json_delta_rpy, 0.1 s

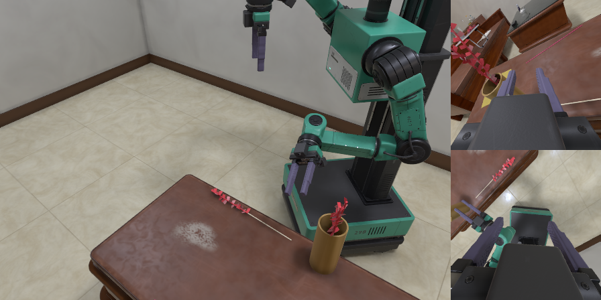R 413 74 443, 0 0 -100, 0 -100 0, 80. L 349 351 186, 44 85 -29, 71 -53 -46, 36. Camera 576 932 812, -5 -78 -62, -100 9 -3

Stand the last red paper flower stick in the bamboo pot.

{"left": {"position": {"x": 9.4, "y": -7.3, "z": -3.2}, "rotation": {"roll": -1.5, "pitch": 3.9, "yaw": -3.3}, "grip": 0.39}}
